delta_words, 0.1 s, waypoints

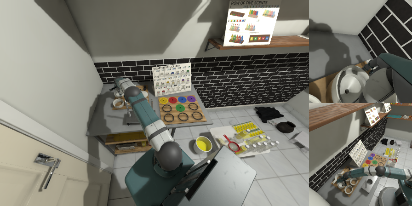R -365 726 784, 0 100 0, -52 0 85, 72, tips 15 -12 123, 16 105 124, 6 43 74. Base. Head -39 49. Camera 1598, 0 75 66, 100 0 0

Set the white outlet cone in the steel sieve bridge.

R right 0 tipaway 0 close 18t500512501i500484500m500500501 B501500500 E502501
